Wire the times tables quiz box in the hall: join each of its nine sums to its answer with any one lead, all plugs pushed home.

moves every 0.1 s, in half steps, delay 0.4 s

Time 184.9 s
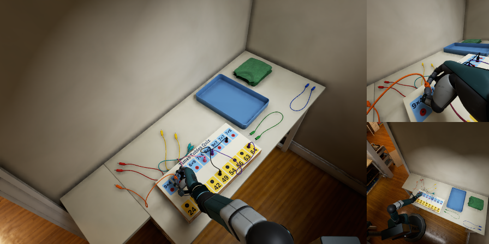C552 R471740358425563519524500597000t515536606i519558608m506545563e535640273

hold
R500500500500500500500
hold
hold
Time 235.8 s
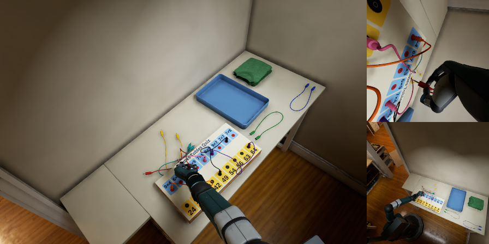C552 R487736373526551582404509525001t517535607i519555609m507545563e529643264

R500502500500500500500t502510495i502490494
hold
R500500500
R500492500
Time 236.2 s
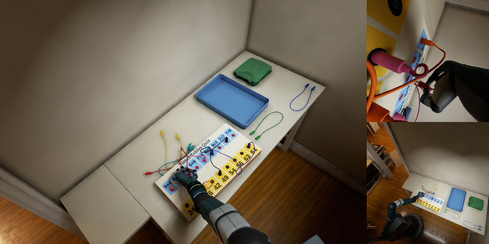C552 R486744373523545586404498527001t517535607i519555609m507545563e525647272

R500482500
R500466500
R498452502498500502500
R492432504489506511500
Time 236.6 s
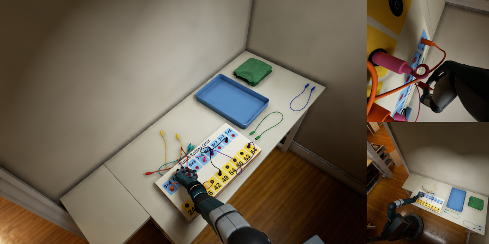C552 R486744372523545586404498527001t517534607i519555609m507545562e525647272

R482422509479510523500
R465440516470516533500
R447470523462518538500
R430498531460520540500
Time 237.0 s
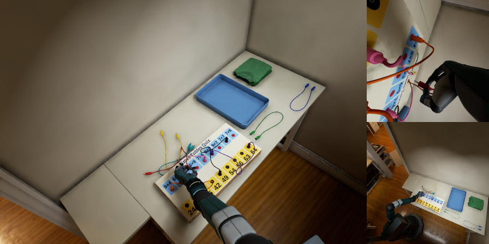C552 R486735373523547585404497527001t517534607i519555609m507545562e527645268

R418514534462520538500t502511494m500500501
R410526538464520536500t502513493i502488493
R406534537464520534500t503515492i503486491
R406542537464520532500t502517491i502485490
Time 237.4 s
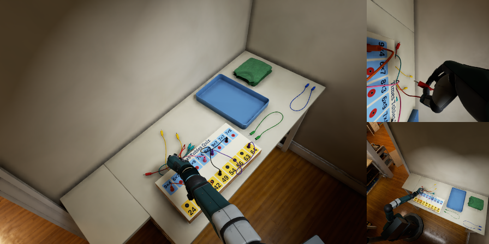C552 R477726376517571568411481542001t517534607i519555609m507545562e529643263

R404546537466522530500t503518489i501483488
R404552537467524528500t503520488i503482487
R408556536467526528500
R414560534467528526500
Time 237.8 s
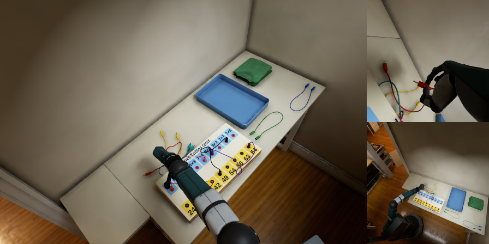C552 R457732384505590544426474561001t517534607i520555609m507545563e520651276

R420564532467530526500
R433570529467534526500
R447576525467536524500
R463580518471532521500
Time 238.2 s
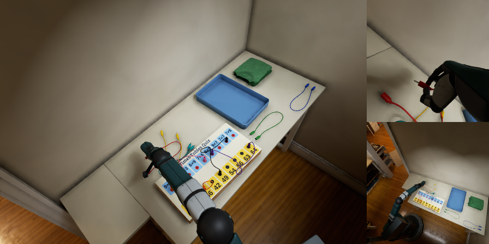C552 R437744392490598519445479581001t517535607i519556609m507545563e508666289

R478578509479526515500
R490554504490514510500
R498524502t503515492i503486491
Rt501505497i501495497
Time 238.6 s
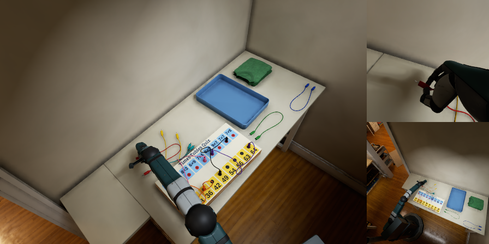C552 R423759397475597498470494595001t517535607i519556609m507545563e498688300

R500502500500500500500t500499500i500501500
R500500500t500497500i500503500
Rt500495500i500505499
Rt499488500i499515498m500499505
